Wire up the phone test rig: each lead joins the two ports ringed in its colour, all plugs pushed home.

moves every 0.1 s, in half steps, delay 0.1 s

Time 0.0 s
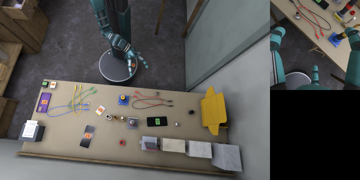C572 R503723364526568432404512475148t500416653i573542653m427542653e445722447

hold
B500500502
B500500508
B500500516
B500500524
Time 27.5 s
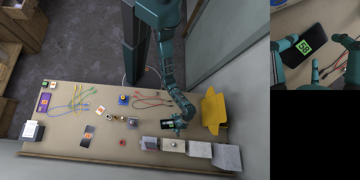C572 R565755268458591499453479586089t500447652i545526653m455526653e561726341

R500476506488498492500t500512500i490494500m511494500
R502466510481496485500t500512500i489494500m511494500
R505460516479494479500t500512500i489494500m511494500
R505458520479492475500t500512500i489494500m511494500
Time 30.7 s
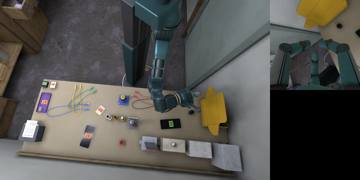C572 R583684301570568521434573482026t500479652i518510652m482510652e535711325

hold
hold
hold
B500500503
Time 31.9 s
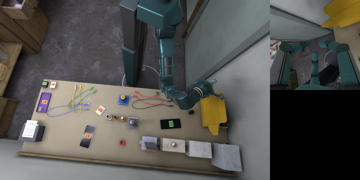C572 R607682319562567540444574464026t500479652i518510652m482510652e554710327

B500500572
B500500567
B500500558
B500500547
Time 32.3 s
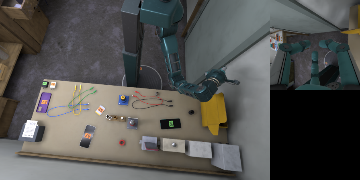C572 R624682337553567553452574453026t500479652i518510652m482510652e570710335

B500500535
B500500521
hold
R498500496 B496500500
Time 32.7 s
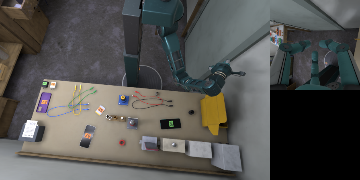C572 R630682347548567557457574449026t500479652i518510652m482510652e578710340

B490500499
R496498500 B483500500
B477500500
B471500500
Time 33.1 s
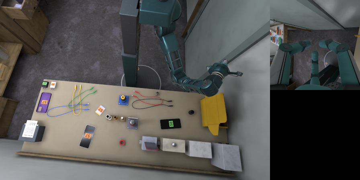C572 R625682347547567557457574449026t500479652i518510652m482510652e574709340

B466500500
B460500500
B455500500
B450500500
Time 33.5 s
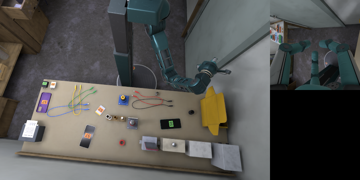C572 R610682350548567557457574449026t500479652i518510652m482510652e560709343

B445500500
B441500500
B438500500
B435500500
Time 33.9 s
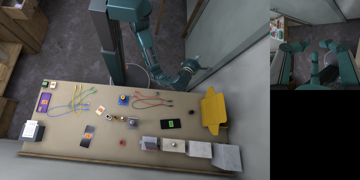C572 R586682354548567557457574449026t500479652i518510652m482510652e537709347

B432500499
B429500499
B427500500
B427500500
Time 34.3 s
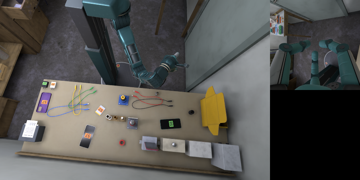C572 R556682359548567557457574449026t500479652i518510652m482510652e508709352

B426500500
B426500500
B426500500
B428500500
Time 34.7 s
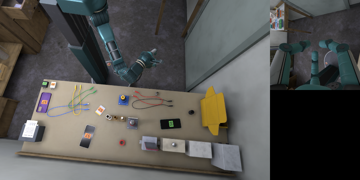C572 R525682365548567557457574449026t500479652i518510652m482510652e477709358

B429500500
B431500500
B434500500
B437500500
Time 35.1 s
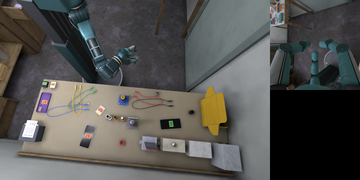C572 R495682370548567557457574449026t500479652i518510652m482510652e446709364

B441500500
B445500500
B449500500
B453500500
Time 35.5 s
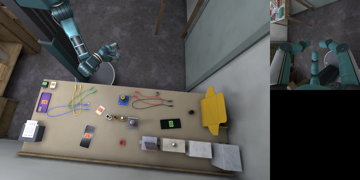C572 R470682375548567557457574449026t500479652i518510652m482510652e421709368

B459500500
B465500500
B470500499
B476500499
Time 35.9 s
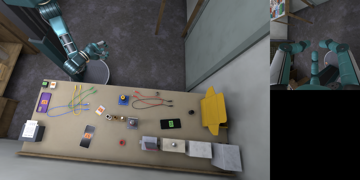C572 R453682378548567557457574449026t500479652i518510652m482510652e403709371

B482500500
B489500500
B495500500
B499500495
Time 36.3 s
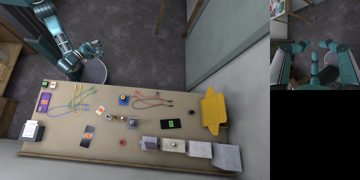C572 R446682379548567557457574449026t500479652i518510652m482510652e395709373

B500500486
B500500472
B500500460
R496498498 B500500449
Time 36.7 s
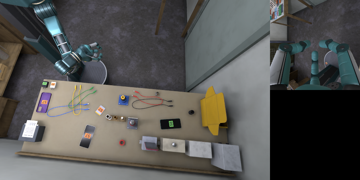C572 R443682374551567554454574451026t500479652i518510652m482510652e392709371

B500500440
R500500498 B500500433
B500500428
B500500424
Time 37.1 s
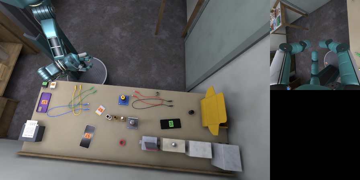C572 R429682357560567544446574461026t500479652i518510652m482510652e379709364

R498500500 B500500422
B500500422
B500500425
B500500430
